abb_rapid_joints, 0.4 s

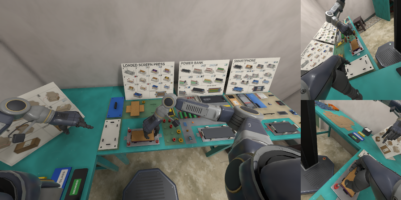R joints 39 66 -96 99 100 -70 -49, 327 -33 104, -17 -6 -98, -31 95 -1, 17, tips 15 25 124, 15 69 126, 6 44 74, -10 40 66, -21 39 60. L joints 90 82 -93 96 118 -78 -79, 364 341 170, 0 -1 -100, -18 98 -1, 71, tips 15 12 123, 15 -103 124, 6 -44 74, -10 -40 66, -21 -40 59. Torso joints 610. Base. Camera 111 -5 666, 65 -6 -76, -8 -100 0
T_ROB_R: MoveAbsJ [38.6,66.2,-96.2,98.7,99.8,-70.1,-49.3], vmax, fine, tool0;
T_ROB_R: g_MoveTo 16.7;
T_ROB_R: Set_thumb [14.9,24.9,124.5];
T_ROB_R: Set_index [15.1,69.5,125.8];
T_ROB_R: Set_middle [6.1,43.7,73.9];
T_ROB_R: Set_ring [-9.9,40.0,65.9];
T_ROB_R: Set_little [-21.5,39.0,59.7];
T_ROB_L: MoveAbsJ [89.9,82.1,-93.5,95.6,118.2,-78.1,-78.6], vmax, fine, tool0;
T_ROB_L: g_MoveTo 70.8;
T_ROB_L: Set_thumb [15.2,12.2,123.0];
T_ROB_L: Set_index [15.3,-103.5,124.5];
T_ROB_L: Set_middle [6.2,-43.7,74.2];
T_ROB_L: Set_ring [-9.9,-40.1,66.1];
T_ROB_L: Set_little [-21.1,-39.6,59.3];
Set_torso [610.4];
Set_base [0.0,0.0,0.0];

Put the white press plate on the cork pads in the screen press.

T_ROB_R: g_MoveTo 69.9;
T_ROB_R: Set_thumb [14.8,-11.9,122.7];
T_ROB_R: Set_index [15.3,105.9,123.8];
T_ROB_R: Set_middle [6.0,43.8,73.9];
T_ROB_R: Set_ring [-10.0,40.8,65.4];
T_ROB_R: Set_little [-21.4,38.9,59.7];
T_ROB_L: g_MoveTo 70.6;
T_ROB_L: Set_thumb [15.1,12.0,123.4];
T_ROB_L: Set_index [15.3,-105.2,124.3];
T_ROB_L: Set_middle [6.2,-43.8,73.6];
T_ROB_L: Set_ring [-9.9,-40.0,65.5];
T_ROB_L: Set_little [-20.8,-39.6,59.4];
Set_base [0.1,0.0,0.0];
